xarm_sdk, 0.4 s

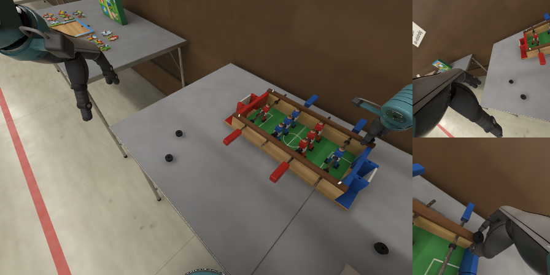R 573 -483 97, 0 -1 -100, 57 -82 0, 19, tips 16 23 124, 15 71 125, 7 43 72. L 448 245 319, -3 0 -100, -100 0 3, 96, tips 15 12 123, 21 -106 124, 4 -106 125. Base. Camera 160 6 556, 63 5 -77, 8 -100 0
right.set_servo_cartesian([572.6, -482.7, 97.1, 179.8, 0.3, 35.0])
right.set_gripper_position(172)
right.move_thumb(15.5, 22.9, 124.2)
right.move_index(15.2, 71.1, 125.1)
right.move_middle(6.6, 43.4, 72.5)
left.set_servo_cartesian([447.5, 244.5, 318.8, 178.5, -0.1, -90.0])
left.set_gripper_position(850)
left.move_thumb(15.2, 12.0, 123.1)
left.move_index(21.2, -105.7, 124.2)
left.move_middle(4.1, -106.2, 125.3)
base.move(0.0, 0.0, 0.0)

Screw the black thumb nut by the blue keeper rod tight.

right.set_servo_cartesian([573.1, -483.7, 97.1, 180.0, -0.2, 78.3])
right.set_gripper_position(173)
right.move_thumb(15.4, 22.8, 124.2)
right.move_index(15.0, 70.6, 125.1)
right.move_middle(6.6, 43.5, 73.8)
left.set_servo_cartesian([447.6, 244.5, 318.7, 178.5, 0.0, -90.0])
